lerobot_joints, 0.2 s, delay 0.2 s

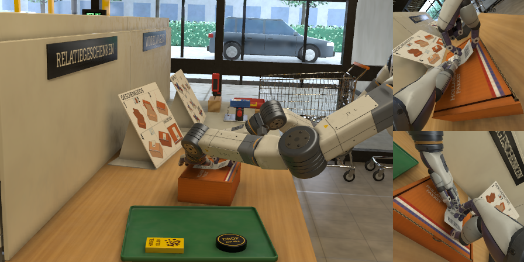R joints 32 11 -45 99 -8 -79 37, 608 -43 95, 26 -13 -96, 96 12 25, 29, tips 16 23 124, 23 67 125, 6 67 125, -10 41 63, -22 40 57. L joints 54 19 -54 57 88 -56 -57, 661 59 42, 6 -16 -99, -31 93 -17, 31, tips 55 -104 74, 27 -144 95, 7 -156 98, -17 -144 97, -39 -121 88. Torso joints 746. Base. Camera 280 1493 538, 26 -94 -22, -96 -27 3
{"right_j1.pos": 32.0, "right_j2.pos": 10.5, "right_j3.pos": -45.0, "right_j4.pos": 99.1, "right_j5.pos": -8.5, "right_j6.pos": -79.0, "right_j7.pos": 37.1, "right_grip.pos": 30, "right_thumb_x.pos": 15.6, "right_thumb_y.pos": 22.7, "right_thumb_z.pos": 123.7, "right_index_x.pos": 23.5, "right_index_y.pos": 66.8, "right_index_z.pos": 125.2, "right_middle_x.pos": 6.0, "right_middle_y.pos": 66.6, "right_middle_z.pos": 124.9, "right_ring_x.pos": -10.3, "right_ring_y.pos": 41.1, "right_ring_z.pos": 62.9, "right_little_x.pos": -22.3, "right_little_y.pos": 40.1, "right_little_z.pos": 56.9, "left_j1.pos": 53.8, "left_j2.pos": 19.5, "left_j3.pos": -54.1, "left_j4.pos": 56.6, "left_j5.pos": 87.9, "left_j6.pos": -56.3, "left_j7.pos": -57.0, "left_grip.pos": 32, "left_thumb_x.pos": 55.1, "left_thumb_y.pos": -104.1, "left_thumb_z.pos": 74.3, "left_index_x.pos": 27.0, "left_index_y.pos": -144.2, "left_index_z.pos": 95.5, "left_middle_x.pos": 6.8, "left_middle_y.pos": -156.2, "left_middle_z.pos": 98.4, "left_ring_x.pos": -17.3, "left_ring_y.pos": -144.2, "left_ring_z.pos": 97.3, "left_little_x.pos": -39.5, "left_little_y.pos": -120.8, "left_little_z.pos": 88.0, "t1.pos": 745.6, "forward.pos": 0.0, "left.pos": 0.0, "turn_left.pos": 0.0}

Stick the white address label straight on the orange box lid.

{"right_j1.pos": 20.0, "right_j2.pos": 21.3, "right_j3.pos": -45.6, "right_j4.pos": 111.7, "right_j5.pos": -24.9, "right_j6.pos": -66.7, "right_j7.pos": 49.8, "right_grip.pos": 28, "right_thumb_x.pos": 15.1, "right_thumb_y.pos": 25.9, "right_thumb_z.pos": 124.6, "right_index_x.pos": 23.5, "right_index_y.pos": 67.4, "right_index_z.pos": 125.3, "right_middle_x.pos": 6.0, "right_middle_y.pos": 66.4, "right_middle_z.pos": 124.5, "right_ring_x.pos": -10.3, "right_ring_y.pos": 41.0, "right_ring_z.pos": 65.6, "right_little_x.pos": -20.9, "right_little_y.pos": 39.7, "right_little_z.pos": 58.3, "left_j1.pos": 54.4, "left_j2.pos": 19.1, "left_j3.pos": -54.9, "left_j4.pos": 55.5, "left_j5.pos": 87.0, "left_j6.pos": -56.8, "left_j7.pos": -56.0, "left_grip.pos": 17, "left_thumb_x.pos": 54.6, "left_thumb_y.pos": -104.6, "left_thumb_z.pos": 74.4, "left_index_x.pos": 25.6, "left_index_y.pos": -142.2, "left_index_z.pos": 98.5, "left_middle_x.pos": 2.3, "left_middle_y.pos": -149.2, "left_middle_z.pos": 106.7, "left_ring_x.pos": -17.7, "left_ring_y.pos": -145.2, "left_ring_z.pos": 97.8, "left_little_x.pos": -40.0, "left_little_y.pos": -122.9, "left_little_z.pos": 85.1, "t1.pos": 745.4, "forward.pos": 0.1, "left.pos": 0.0, "turn_left.pos": 0.0}
